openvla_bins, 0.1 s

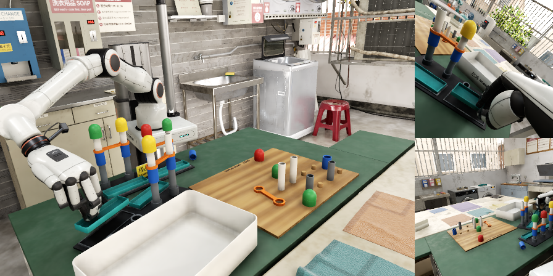R -305 189 762, 19 94 28, 87 -3 -50, 0, tips 21 56 176, 33 75 178, 8 75 177, -14 61 80, -31 59 72. Base. Camera 1317, -6 -94 -34

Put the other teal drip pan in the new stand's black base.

128 133 130 128 128 128 0 128 128 128 128 128 128 128 128 128 128 128 128 128 128 128 128 128 128
